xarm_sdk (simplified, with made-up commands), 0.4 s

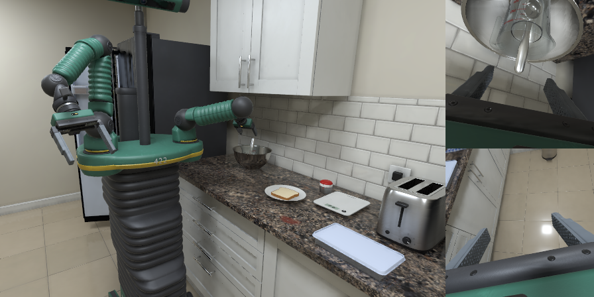R 382 -278 1230, 64 23 -73, 27 -96 -7, 110. L -18 682 1149, -37 70 -61, -88 -47 -1, 90. Base. Camera 1199 -401 1429, -79 57 -23, 58 81 2
right.set_servo_cartesian([382.4, -278.4, 1230.1, -174.3, -42.6, 11.7])
right.set_gripper_position(850)
left.set_servo_cartesian([-18.2, 681.6, 1149.4, -179.5, 52.5, -61.7])
left.set_gripper_position(696)
base.move(0.0, 0.0, 0.0)

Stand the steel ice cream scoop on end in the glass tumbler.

right.set_servo_cartesian([382.1, -277.7, 1230.3, -174.3, -42.6, 11.7])
left.set_servo_cartesian([-18.4, 682.6, 1148.9, -179.7, 52.4, -61.9])
base.move(-0.1, 0.0, 0.0)
